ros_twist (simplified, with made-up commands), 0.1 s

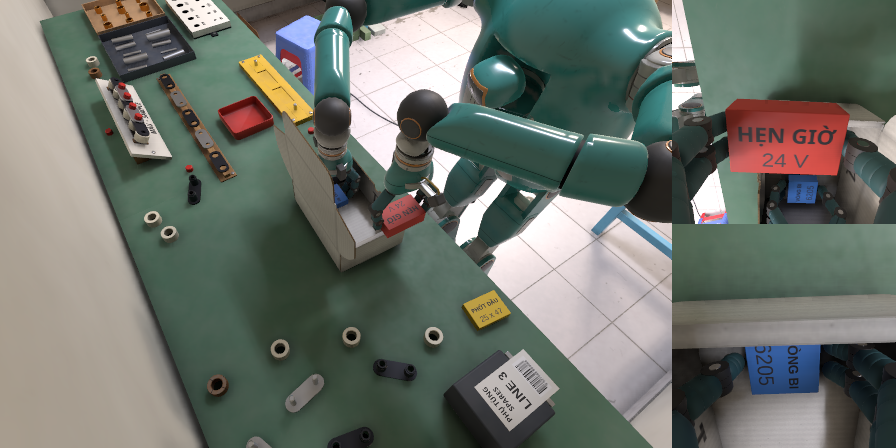R 517 -61 20, 1 0 -100, -100 -2 -1, 64, tips 0 -41 145, 12 40 147, -12 40 147. L 470 127 142, 1 -1 -100, 100 0 1, 80, tips 0 50 145, 12 -47 147, -12 -47 147. Base. Camera 792 466 751, -27 -51 -82, -88 48 -1

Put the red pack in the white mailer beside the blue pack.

right_twist: {linear: {x: 0.000, y: 0.001, z: 0.014}, angular: {x: 0.00, y: 0.00, z: 0.00}}
right_gripper: {position: 0.065}
right_thumb: {thumb_x: 0.000, thumb_y: 0.000, thumb_z: 0.000}
right_index: {index_x: 0.000, index_y: 0.000, index_z: 0.000}
right_middle: {middle_x: 0.000, middle_y: 0.000, middle_z: 0.000}
left_twist: {linear: {x: 0.000, y: 0.000, z: 0.000}, angular: {x: 0.00, y: 0.00, z: 0.00}}
left_gripper: {position: 0.065}
left_thumb: {thumb_x: 0.000, thumb_y: 0.000, thumb_z: 0.000}
left_index: {index_x: 0.000, index_y: 0.000, index_z: 0.000}
left_middle: {middle_x: 0.000, middle_y: 0.000, middle_z: 0.000}
cmd_vel: {linear: {x: 0.000, y: 0.000}, angular: {z: 0.00}}
